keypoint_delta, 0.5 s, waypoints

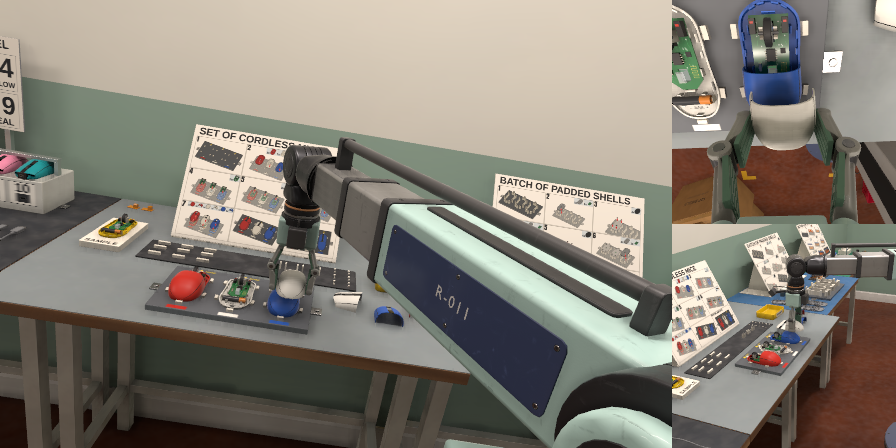R -19 401 778, 1 100 -1, 100 -1 -2, 55. Camera 1275, 5 33 94, 99 -16 0

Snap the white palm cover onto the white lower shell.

R398514512507499499491500501
